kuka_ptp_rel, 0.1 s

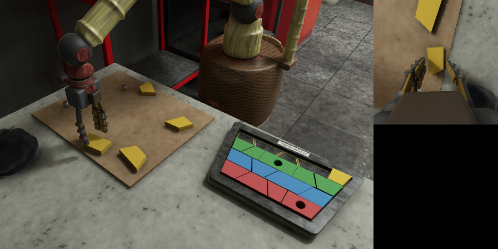R joints 5 39 21 62 0 57 -108, 763 -70 70, 1 0 -100, 97 22 1, 60. Torso joints 103. Base. Camera 1137 609 709, -60 -49 -64, -65 76 2

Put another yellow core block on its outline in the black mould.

PTP_REL {A1 -0.02, A2 0.29, A3 0.19, A4 -0.03, A5 0.00, A6 -0.45, A7 0.02}
